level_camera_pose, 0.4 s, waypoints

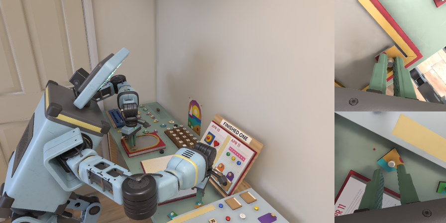R 141 716 722, 0 100 0, -43 0 -90, 21. L -183 714 1099, 1 100 -1, -49 0 -87, 11. Base. Camera 769, 0 42 91, 100 -1 0
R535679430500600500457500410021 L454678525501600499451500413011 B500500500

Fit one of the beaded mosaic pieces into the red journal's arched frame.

L454681525501600499451500413008
